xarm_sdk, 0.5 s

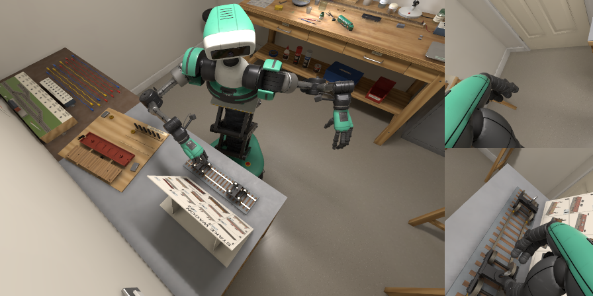R 494 -20 948, 1 2 -100, 33 94 3, 30, tips 15 24 124, 24 70 125, 7 69 125, -10 40 66, -21 39 59. L 240 539 1029, 0 0 -100, -90 -43 1, 96, tips 15 12 123, 21 -106 124, 4 -106 125, -13 -107 122, -28 -104 102. Base. Camera 927 305 1826, -50 -23 -84, -34 94 -5
right.set_servo_cartesian([494.4, -20.1, 947.9, 178.5, 0.1, 160.7])
right.set_gripper_position(264)
right.move_thumb(14.8, 24.5, 124.4)
right.move_index(23.6, 69.6, 125.0)
right.move_middle(6.6, 68.9, 125.2)
right.move_ring(-10.2, 40.4, 65.9)
right.move_little(-21.5, 38.8, 59.2)
left.set_servo_cartesian([239.8, 539.2, 1029.0, 179.7, -0.1, -64.5])
left.set_gripper_position(850)
left.move_thumb(15.1, 12.0, 123.1)
left.move_index(21.1, -105.7, 124.2)
left.move_middle(4.0, -106.2, 125.3)
left.move_ring(-12.5, -106.9, 121.5)
left.move_little(-28.1, -104.4, 102.2)
base.move(0.0, 0.0, 0.0)

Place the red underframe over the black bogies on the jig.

right.set_servo_cartesian([495.8, -35.5, 956.4, 178.6, 0.0, 158.7])
right.set_gripper_position(387)
right.move_thumb(14.8, 15.5, 124.4)
right.move_index(23.6, 77.6, 125.0)
right.move_middle(6.6, 77.9, 125.2)
right.move_ring(-10.3, 40.4, 66.1)
right.move_little(-21.2, 38.9, 59.2)
base.move(0.1, -0.2, 0.0)
